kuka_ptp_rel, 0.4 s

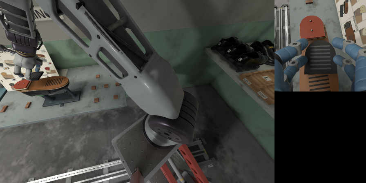R joints -26 40 87 50 26 18, 901 412 277, 34 54 -77, 85 -53 0, 41, tips 18 -28 147, 18 29 147, -18 33 147, -18 -33 147. Torso joints 466. Base. Camera 241 148 644, 45 -33 -83, -60 -80 0

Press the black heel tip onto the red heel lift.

PTP_REL {A1 -1.14, A2 3.13, A3 -4.78, A4 2.21, A5 3.44, A6 -5.21}
GRIP(41.5)
SET_middle({middle_x 0.0, middle_y -3.0, middle_z -2.0})
SET_ring({ring_x 0.0, ring_y 3.1, ring_z -2.0})
